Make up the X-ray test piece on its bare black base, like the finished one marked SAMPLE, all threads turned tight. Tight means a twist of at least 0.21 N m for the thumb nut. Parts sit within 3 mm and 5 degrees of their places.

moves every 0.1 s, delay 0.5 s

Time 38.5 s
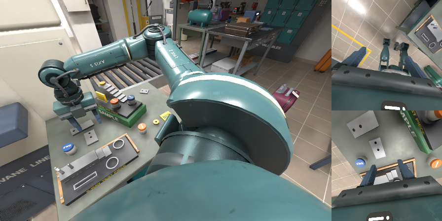C544 R425594328500600499587500549059e493528357 L417547220500600500542500591110e410505146 E435543

R460513510501543501500
R464528509501539501500
R475536506501526501500
R488535503500512501500
R497522501
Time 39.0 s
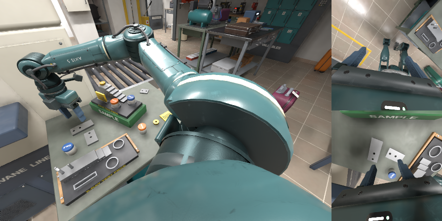C544 R406593336500600499595499468059e480527351 L417547220500600500542500591110e410505146 E435543

hold
hold
hold
R502513501e500502500
R503525502500501500500
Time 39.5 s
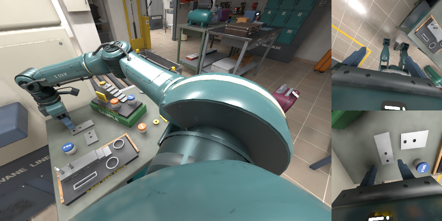C544 R393607339500600500568500427059e466536342 L417547220500600500542500591110e411505146 E435543

R502528501
R501523500
R500513500
hold
R500501500501500500474
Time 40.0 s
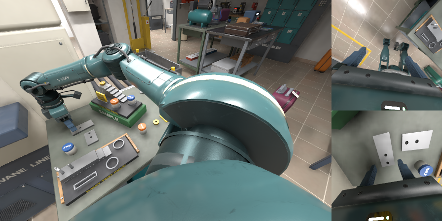C544 R394611339500600500569500427059e466537342 L417547220500600500542500591110e410505146 E435543

hold
hold
R499501501500500500500
hold
hold
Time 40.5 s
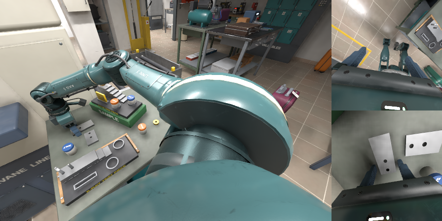C544 R394619339500600500568500427059e465541341 L417547220500600500542500591110e410505146 E435543

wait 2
R502487497
R504473491
R510462478500501499500
R517462464
R521468454500502498500
